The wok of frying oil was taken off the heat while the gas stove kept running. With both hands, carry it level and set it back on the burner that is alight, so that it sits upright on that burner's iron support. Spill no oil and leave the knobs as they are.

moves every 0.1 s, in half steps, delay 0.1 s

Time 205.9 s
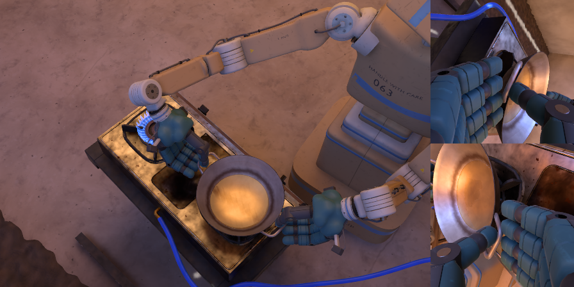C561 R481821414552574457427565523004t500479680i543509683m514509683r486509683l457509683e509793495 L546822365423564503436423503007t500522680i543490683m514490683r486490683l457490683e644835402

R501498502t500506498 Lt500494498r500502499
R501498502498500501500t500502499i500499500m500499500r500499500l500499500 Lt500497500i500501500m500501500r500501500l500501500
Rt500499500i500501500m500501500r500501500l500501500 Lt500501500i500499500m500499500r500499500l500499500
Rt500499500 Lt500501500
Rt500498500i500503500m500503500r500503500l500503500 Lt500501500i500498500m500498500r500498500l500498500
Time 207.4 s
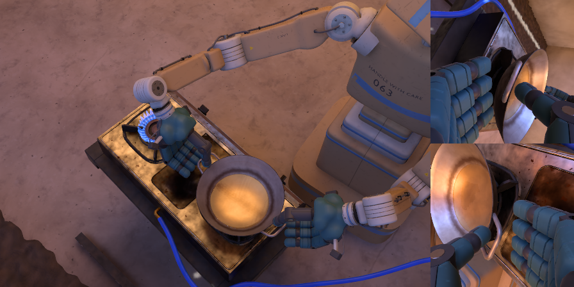C561 R482821415543577453426560530031t500470681i543526684m514526684r486526684l457526684e510795503 L546823364421560514441420507032t500531680i543474684m514474684r486474684l457474684e649835394

R510494510498522514500 L501498489508530517500
R510494510500522513500 L500496487509528518500
R510492510500522513500 L499496486509528518500
R510492510501522514500 L497498487508530517500
R510494510501522514500 L499498488508530517500
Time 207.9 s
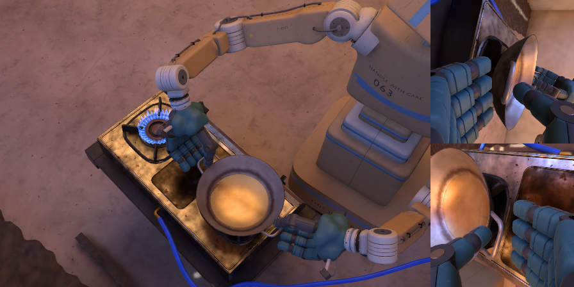C561 R484820417522582447426549546030t500470680i543526684m514526684r486526684l457526684e511792520 L545823361421545541457411514030t500530680i543474684m514474684r486474684l457474684e656830379

R510494510500522513500 L499498488509528518500
R512494509500522513500 L497498490510528515500
R512494509501522514500 L495498491510528515500
R511496507500522516500 L497498492508528517500
R509496505500520516500t500502500i500497500m500497500r500497500l500497500 L497500492508528517500t500499500i500502500m500502500r500502500l500502500
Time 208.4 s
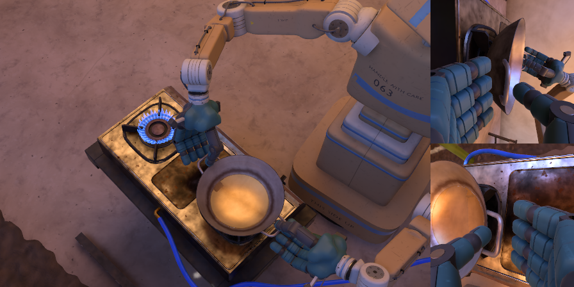C561 R486820419498584445432539562030t500470680i543526684m514526684r486526684l457526684e513787531 L544823359430527566476404515030t500530680i543474684m514474684r486474684l457474684e651820370

R509496505500520513500t500505500i500494500m500494500r500494500l500494500 L493498495507526515500t500496500i500505500m500505500r500505500l500505500
R508498504500518510500 L493498498504522512500i500505500m500505500r500505500l500505500
R507498505501510507500t500505500i500494500m500494500r500494500l500494500 L498498501503514508500t500496500i500505500m500505500r500505500l500505500
Rt500499500i500494500m500494500r500494500l500494500 Lt500496500i500505500m500505500r500505500l500505500
Rt500499500i500494500m500494500r500494500l500494500 Lt500496500i500505500m500505500r500505500l500505500
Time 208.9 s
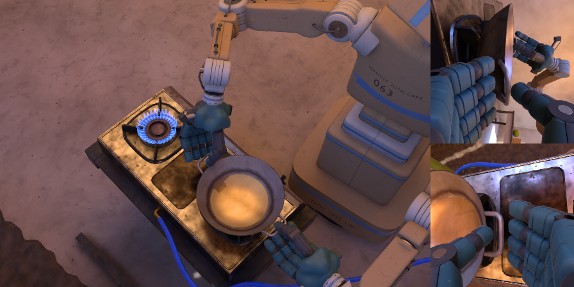C561 R487820419485583446437534570020t500472681i543518684m514518684r486518684l457518684e514786534 L542823358440517578489401512020t500526680i543480684m514480684r486480684l457480684e641806365

Ri500494500m500494500r500494500l500494500 Lt500501500i500505500m500505500r500505500l500505500
Ri500494500m500494500r500494500l500494500 Li500505500m500505500r500505500l500505500
Ri500494500m500494500r500494500l500494500 Li500505500m500505500r500505500l500505500
Rt500502500i500498500m500498500r500498500l500498500 Li500505500m500505500r500505500l500505500
Rt500506498i500499499m500499499r500499499l500499499 L502494503i500505500m500505500r500505500l500505500
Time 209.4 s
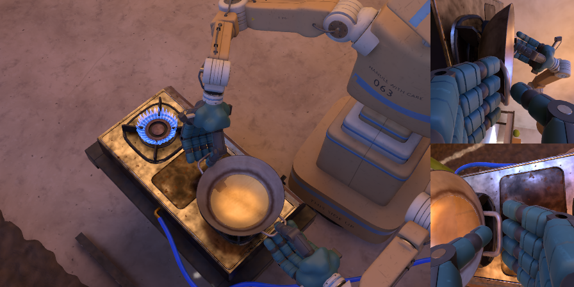C561 R487820420485583446437534570014t500471681i543510684m514510684r486510684l457510684e514786534 L542823358440517578488402513013t500526680i543488684m514488684r486488684l457488684e641807365

Rt500514496i500497498m500497498r500497498l500497498 Lt500499500i500501500m500501500r500501500l500501500
Rt500522491i500493496m500493496r500493496l500493496 Lt500492498i500502499m500502499r500502499l500502499
Rt500523490i500492496m500492496r500493496l500493496 Lt500497500i500503500m500503500r500503500l500503500
Rt500522491i500493497m500493497r500493497l500493497 Lt500496500
Lt500499500i500501500m500501500r500501500l500501500
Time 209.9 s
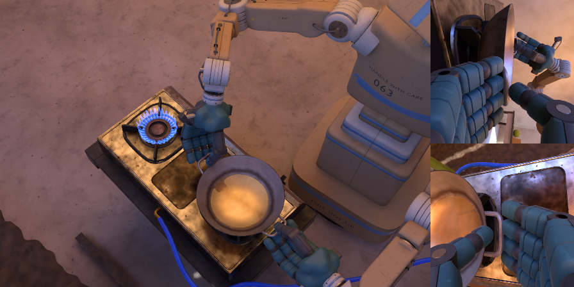C561 R487820419485583446437535570011t500473680i543510683m514510683r486510683l457510683e514786534 L542823358440517578488402513006t500523680i543492684m514492684r486492684l457492684e641807365

Lt500491497i500503498m500503498r500502498l500503498
L505494503t500484494i500506497m500506497r500506497l500506497
L507492505t500481491i500507496m500507496r500507496l500507496
Lt500482492
L507494502t500482493i500508497m500508497r500508497l500508497
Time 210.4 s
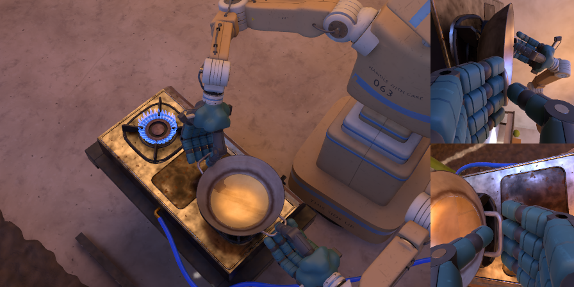C561 R487820419485583446438535570011t500473680i543510683m514510683r486510683l457510683e514786534 L542822358440518578488402513002t500520679i543492683m514492683r486492683l457492683e641807365

hold
Lr500509497
hold
R499498506496500498500t500518493i500497498m500497498r500497498l500497498
R499498506490502490500t500509497i500506500m500506500r500506500l500506500
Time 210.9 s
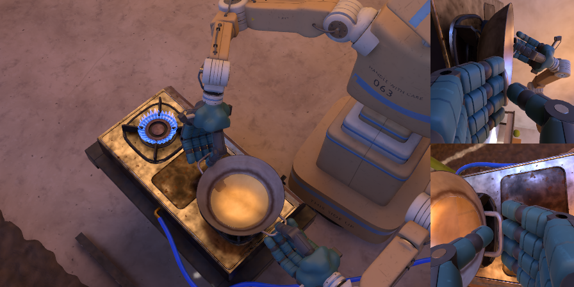C561 R487820419487582445438537569011t500473680i543510683m514510683r486510683l457510683e514785535 L542822358440518578488402513002t500520679i543493683m514493683r486493683l457493683e642808365

R499498506486502486500t500501500i500514501m500513501r500514501l500514501
R501500504484500487500t500497501i500514501m500513501r500514501l500514501
R501498504489500493500m500511501
R502494503496500498500t500496501m500505500
Rt500498501 L504494502
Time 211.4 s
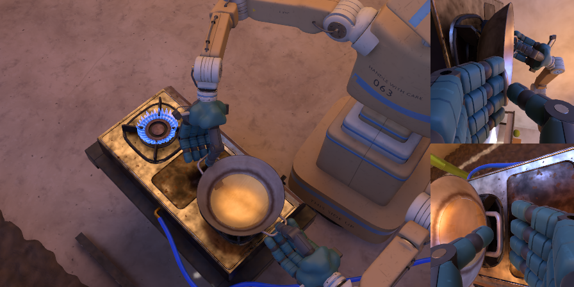C561 R487821419494577436443549565027t500472680i543525684m514525684r486525684l457525684e515780541 L542822358440518578488402513002t500520679i543493683m514493683r486493683l457493683e642808365

Rt500501500i500498500m500498500r500498500l500498500
Rt500505500i500495500m500495500r500495500l500495500
hold
Rt500505500i500495500m500495500r500495500l500495500
Rt500505500i500495500m500495500r500495500l500495500
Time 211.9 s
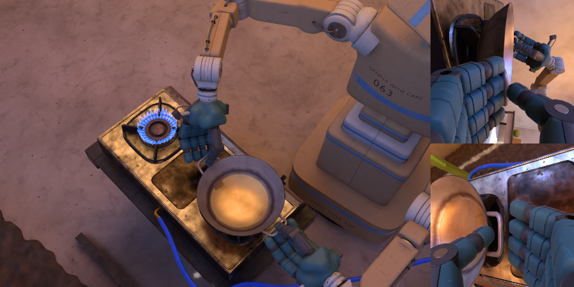C561 R487821419494577437442549565019t500475680i543520683m514520683r486520683l457520683e515780541 L542822358440518578488402513002t500520679i543493683m514493683r486493683l457493683e642808365

Rt500501500i500495500m500495500r500495500l500495500
Ri500495500m500495500r500495500l500495500
Rt500499500i500495500m500495500r500495500l500495500
Ri500495500m500495500r500495500l500495500
Ri500495500m500495500r500495500l500495500
